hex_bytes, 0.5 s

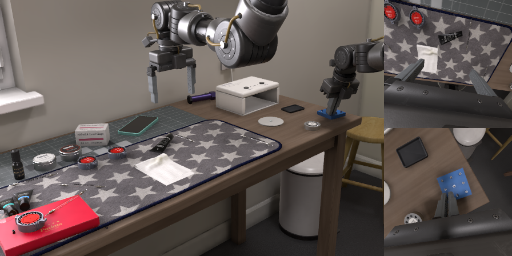R 445 518 1433, -12 94 32, 93 0 36, 4. L -64 364 1182, 0 100 0, 80 0 60, 110. Camera 546, -1 37 93, 100 4 0

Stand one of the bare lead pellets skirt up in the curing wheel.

8177D075D800800800F1C800800800800800800000
